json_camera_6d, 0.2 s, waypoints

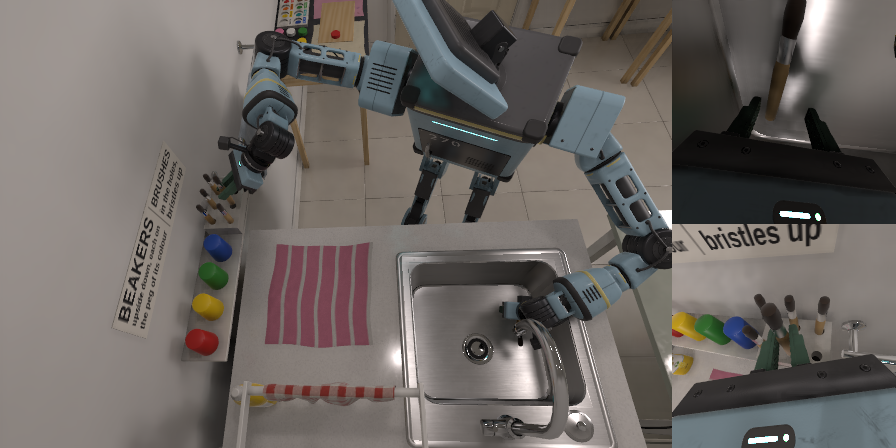R -290 -82 967, -71 53 46, -32 -83 46, 15. L 553 269 1168, 15 19 97, -98 -7 17, 62. Base. Camera 1975, -11 -44 -89
{"right": {"position": [-0.290, -0.082, 0.967], "rotation": [-0.628, -0.178, -0.757, -0.319, -0.829, 0.460], "gripper": 0.015}, "left": {"position": [0.553, 0.269, 1.168], "rotation": [-0.102, 0.979, -0.178, -0.983, -0.072, 0.167], "gripper": 0.062}, "base": [0.000, 0.000, 0.000]}

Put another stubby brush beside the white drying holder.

{"right": {"position": [-0.290, -0.080, 0.969], "rotation": [-0.628, -0.178, -0.758, -0.319, -0.829, 0.459], "gripper": 0.013}, "left": {"position": [0.553, 0.269, 1.168], "rotation": [-0.102, 0.979, -0.178, -0.983, -0.072, 0.167], "gripper": 0.062}, "base": [0.000, 0.000, 0.000]}
